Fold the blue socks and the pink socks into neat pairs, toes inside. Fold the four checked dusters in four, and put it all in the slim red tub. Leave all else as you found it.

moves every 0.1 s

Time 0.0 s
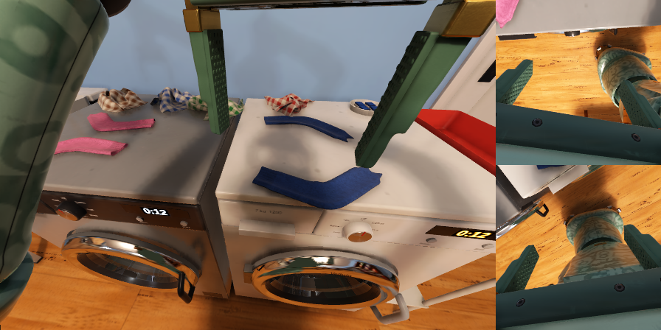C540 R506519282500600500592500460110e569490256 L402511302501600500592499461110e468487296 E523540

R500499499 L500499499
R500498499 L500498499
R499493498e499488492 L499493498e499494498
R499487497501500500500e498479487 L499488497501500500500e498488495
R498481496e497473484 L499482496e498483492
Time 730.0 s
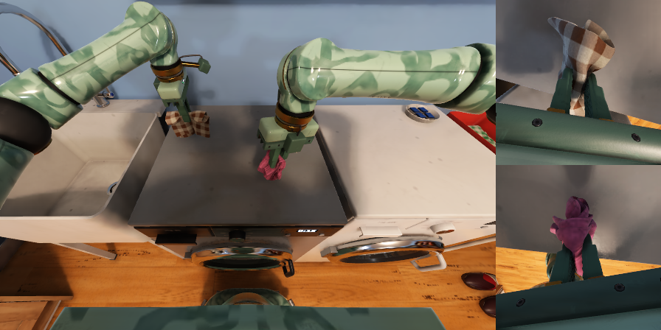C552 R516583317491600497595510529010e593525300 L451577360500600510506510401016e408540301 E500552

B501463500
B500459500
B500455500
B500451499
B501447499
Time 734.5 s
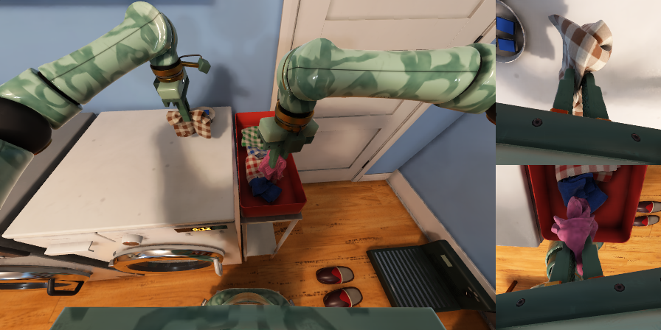C552 R516583317491600497595510529010e592525300 L451577360501600510506510401008e406540301 E500552

B509473432
B510472430
B509472431
B508475437
B507479446
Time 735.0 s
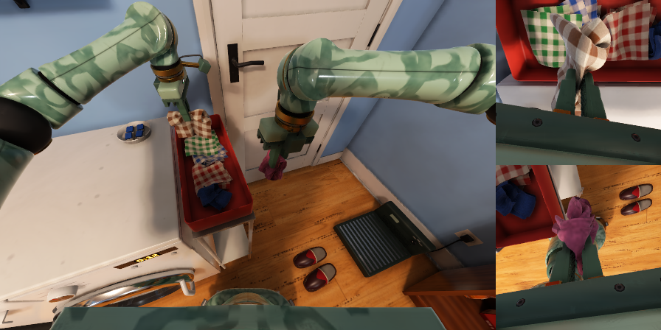C552 R516583317490599497595510529010e591525300 L451577360500600510506510401008e405540301 E500552

B506484461
B504490476
hold
hold
hold
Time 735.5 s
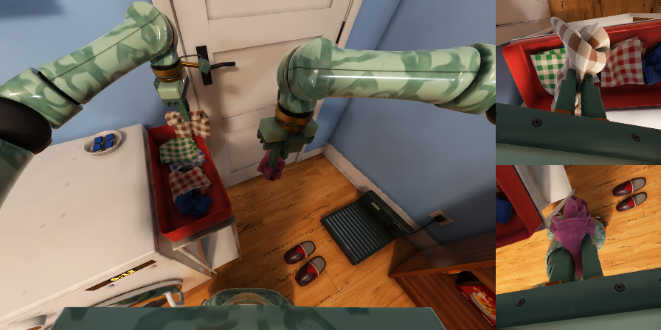C552 R516583317490600497595510529010e592526300 L451577360500600510506510401008e406540301 E500552

hold
hold
hold
hold
hold
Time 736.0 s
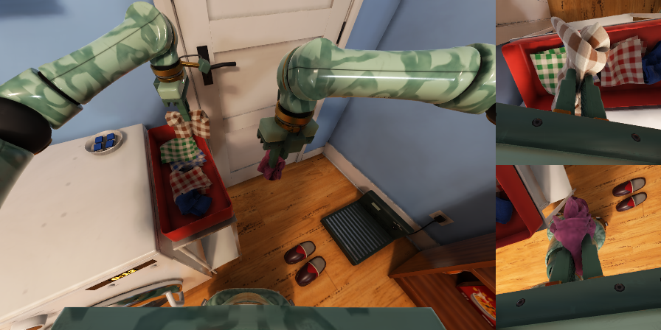C552 R516583317491600497595510529010e592525300 L451577360500600510506510401008e406540301 E500552

hold
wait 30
L495500502501498500500
L489501506503495501500
L483502509504492501500
L480503511505490502500
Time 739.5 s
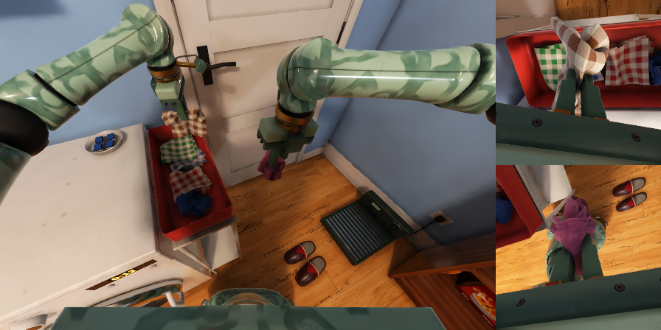C552 R516583317491600497595510529010e592525300 L447578362499599513512513402008e404541300 E500552

L478503512506489502500
L478503513506490502500
L477503513506490502500
L478503512506489502500
L478503512506489502500
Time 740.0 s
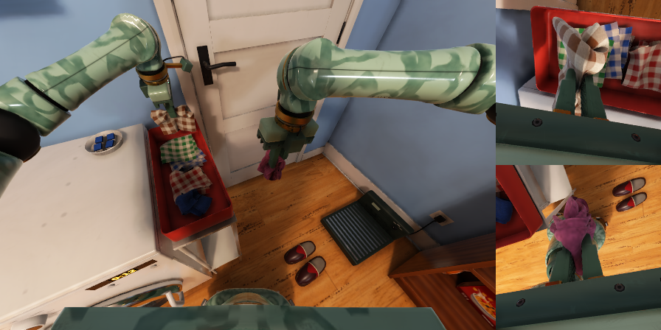C552 R516583317491600497595510529010e592525300 L435580369492597522531524408008e400542298 E500552

L479504513506490502500
L482507515506493502500
L485510518507497502500
L488512519507500502500
L489513519506500503500
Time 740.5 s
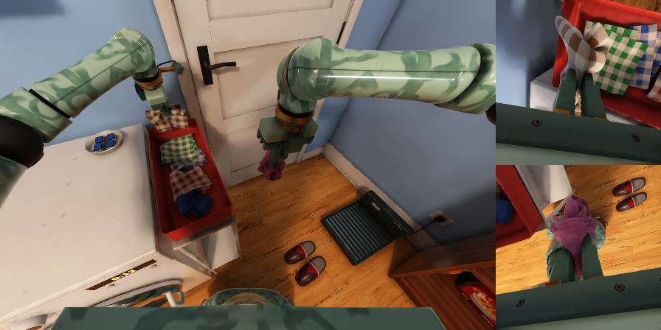C552 R516583317491600497595510529010e592525300 L426584378486594532539535415008e400546298 E500552

L490515518505500503500
L492517515504500502500
L494517511503500501500
L497516507
L498513504
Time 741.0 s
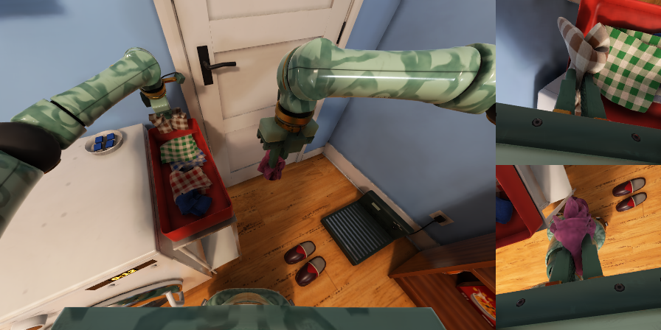C552 R516583317491600497595510529010e592525300 L422593385483591537538540417008e403550299 E500552

L499509502
hold
hold
hold
hold
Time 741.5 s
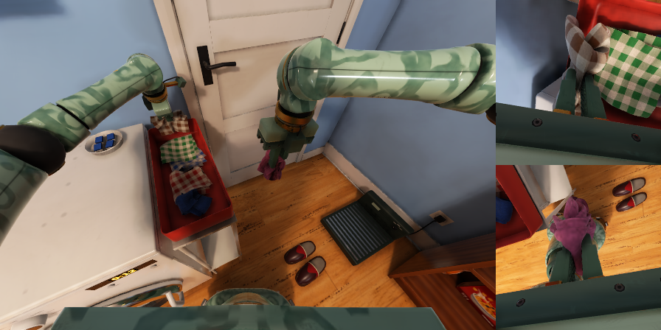C552 R516583317491600497595510529010e591525300 L422596386483591537538541417008e404551299 E500552

hold
hold
hold
hold
hold
